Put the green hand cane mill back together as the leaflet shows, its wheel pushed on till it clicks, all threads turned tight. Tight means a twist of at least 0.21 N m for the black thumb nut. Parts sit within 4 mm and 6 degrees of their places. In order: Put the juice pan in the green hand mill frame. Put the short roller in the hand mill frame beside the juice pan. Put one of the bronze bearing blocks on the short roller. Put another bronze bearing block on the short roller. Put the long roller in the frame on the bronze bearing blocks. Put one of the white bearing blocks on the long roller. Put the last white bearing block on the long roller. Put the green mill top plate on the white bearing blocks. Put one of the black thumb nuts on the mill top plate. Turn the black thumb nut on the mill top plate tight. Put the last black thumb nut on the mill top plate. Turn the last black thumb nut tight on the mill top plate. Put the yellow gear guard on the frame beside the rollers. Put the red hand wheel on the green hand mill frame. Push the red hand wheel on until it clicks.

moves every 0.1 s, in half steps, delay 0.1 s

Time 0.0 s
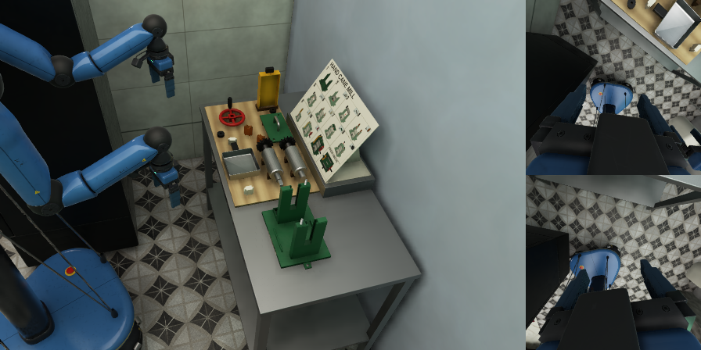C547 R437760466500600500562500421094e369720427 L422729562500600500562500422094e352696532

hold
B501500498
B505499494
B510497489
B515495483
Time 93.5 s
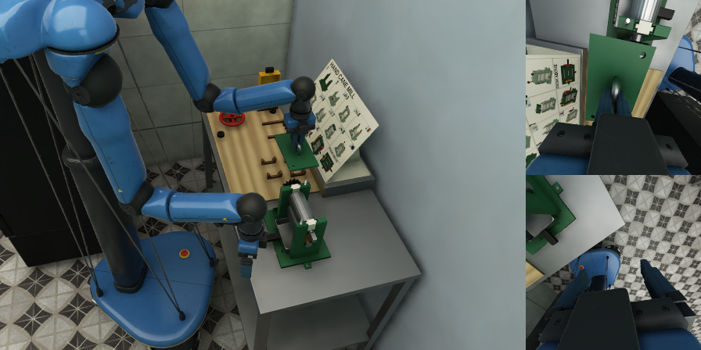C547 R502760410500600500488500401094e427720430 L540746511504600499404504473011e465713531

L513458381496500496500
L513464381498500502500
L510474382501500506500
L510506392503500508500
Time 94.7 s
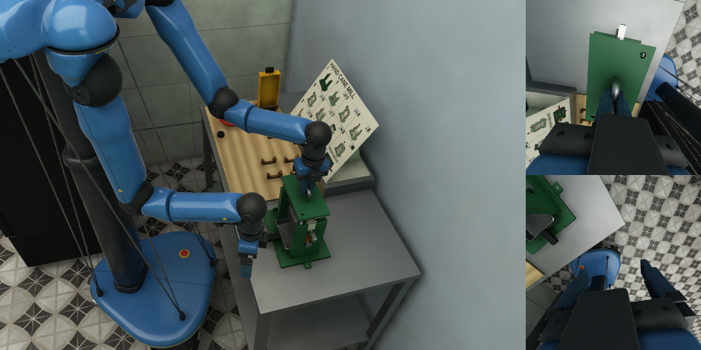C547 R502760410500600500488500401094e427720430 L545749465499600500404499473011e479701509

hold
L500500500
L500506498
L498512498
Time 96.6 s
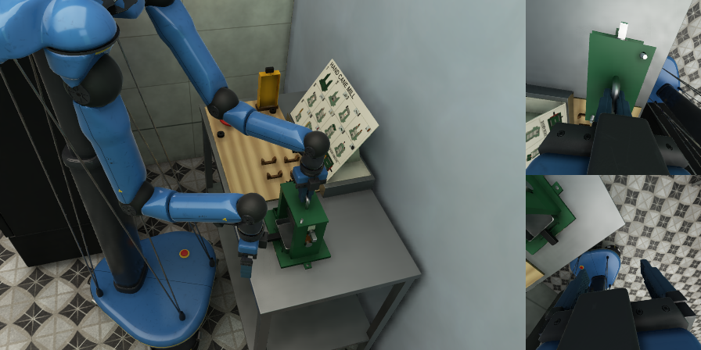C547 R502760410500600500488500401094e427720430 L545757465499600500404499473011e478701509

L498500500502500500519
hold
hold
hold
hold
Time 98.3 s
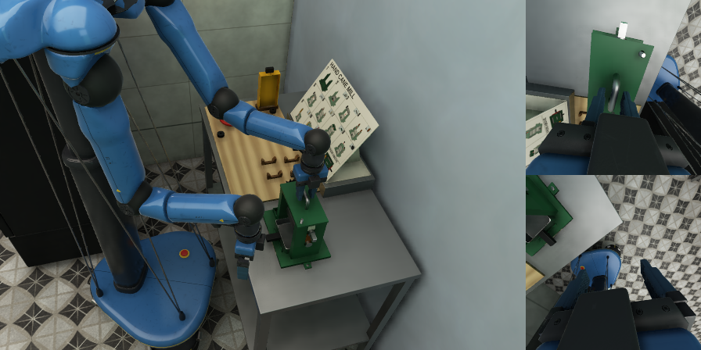C547 R499760407500600500482500402094e425720430 L545753465500600501404500472030e478701508

R421496443500542500500 L491458559502470500500
R415494438500546500500 L488484591504454502500
R415496440498546500500 L488508613506440501500
R419498443498546502500 L487520623508434501500
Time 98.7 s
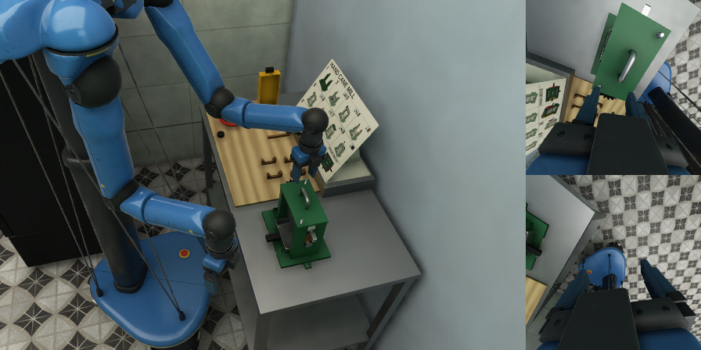C547 R482760395501600501452501412094e416720434 L543746480499600502415501447048e476705514

R425496445498542502500 L487522625508434501500
R442496455500532502500 L487522623508436499500
R459500468500522502500 L487522623510436497500
R478500482498512502500 L487522621510436497500
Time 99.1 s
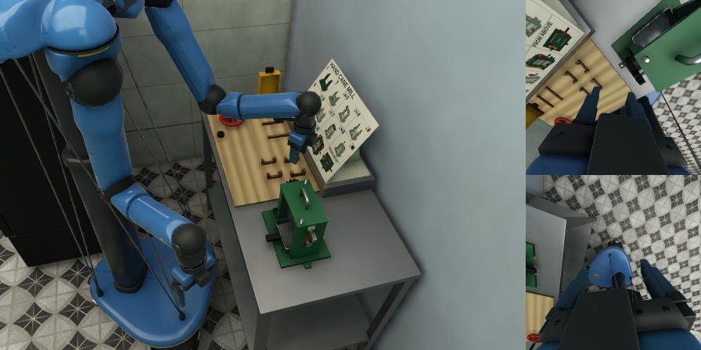C547 R467759384500600501430501429094e412720438 L540751508498600507451505413048e469711526

L487520621508436495500
L487520623508436495500
R500498502500500500500 L485522623508436495500
L485522623511436493500
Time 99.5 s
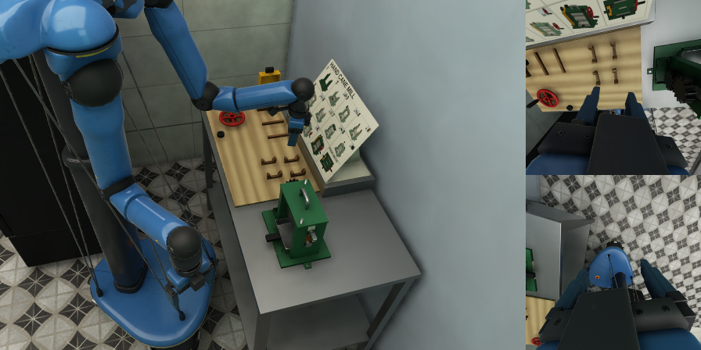C547 R465759383500600500427500431094e412720439 L537755535497599512499512401048e462715535

R500500500 L487520623511436493500
L487518621511436493500
L487520621511436491500
L487520623511436489500
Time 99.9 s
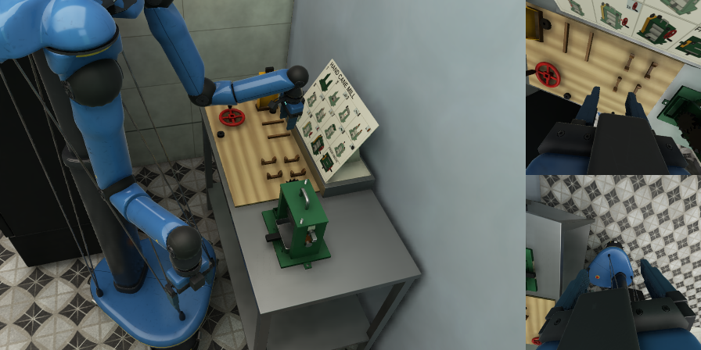C547 R465759383500600500427500432094e412720439 L534760562495598517547517413048e459716542

L487520623511438489500
L487520623511438489500
L489520624511438487500
L489518622511438487500
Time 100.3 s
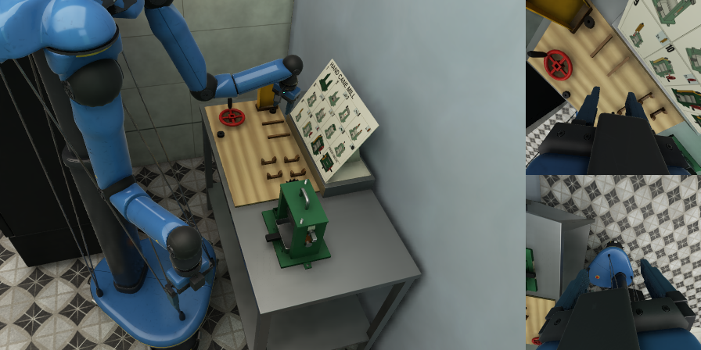C547 R465759383500600500427500432094e412720439 L531765589494598521583517447048e459715549

L489518622513438487500
L487520623513438485500
L487520621512438483500
L490520614512440483500
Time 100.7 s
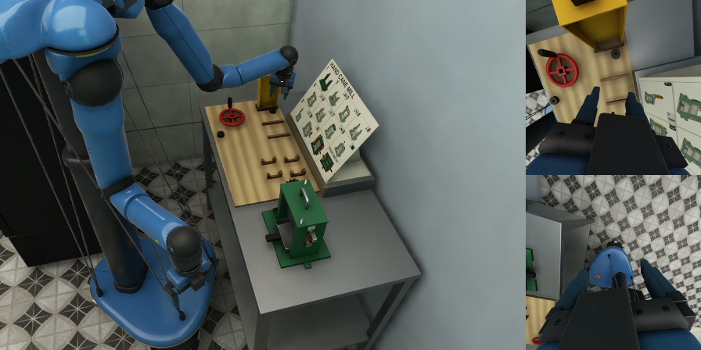C547 R465759383500600500427500432094e412720439 L528769616493596526599509493048e463712558

L491522598511444485500
L494530568509464491500
L499532538504486496500
L501520516
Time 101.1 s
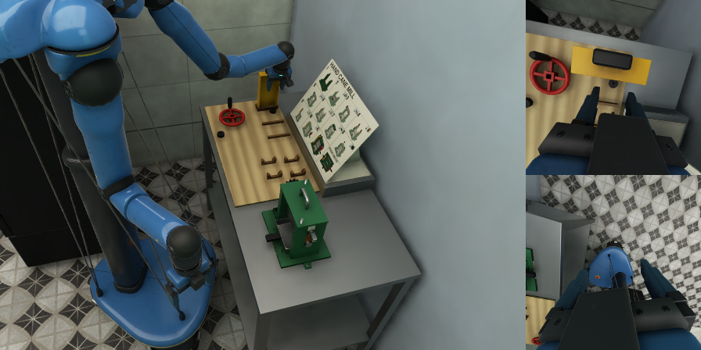C547 R465759383500600500427500432094e412720439 L526776634491595529596500527048e468707568

L502506504
hold
hold
hold
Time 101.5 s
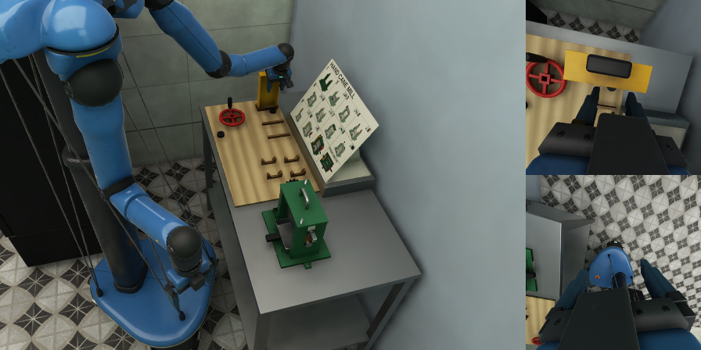C547 R465759383500600500427500432094e412720439 L526777635491595530596500527048e469706570

hold
L502500500
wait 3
R500504500 L500504500
R500516500e500516500 L500516500e500516500
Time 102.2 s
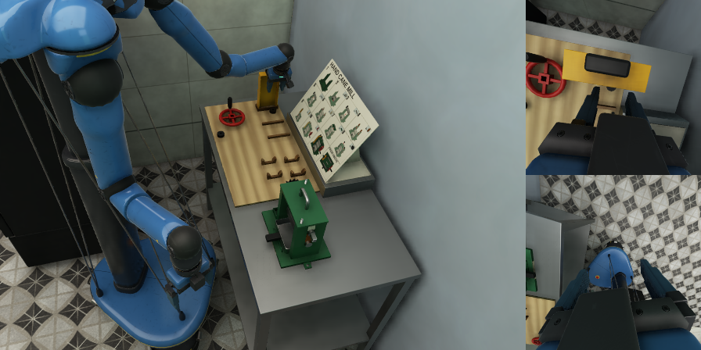C547 R465759383500600500427500432094e412720439 L526777636492595530596500527048e470706570

R500532500e500534500 L500530500e498536500
R500544500e500544500 L500544500e498544500
R500550500e498542502 L500552500e500542502
R500548500e498540502 L500548500e500540500
